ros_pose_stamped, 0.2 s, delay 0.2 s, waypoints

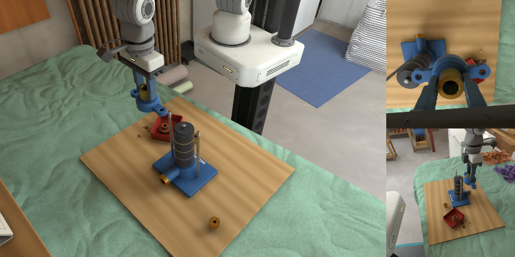R 547 192 1080, 0 0 -100, 16 -99 0, 36. Camera 814 734 1538, -43 -56 -71, -79 61 0
pose: {position: {x: 0.5475, y: 0.1924, z: 1.0801}, orientation: {x: 0.997, y: 0.079, z: -0.003, w: 0.002}}
gripper: {position: 0.0357}

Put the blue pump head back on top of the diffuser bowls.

pose: {position: {x: 0.5088, y: 0.2730, z: 1.0901}, orientation: {x: 0.995, y: 0.098, z: 0.001, w: -0.002}}
gripper: {position: 0.0007}
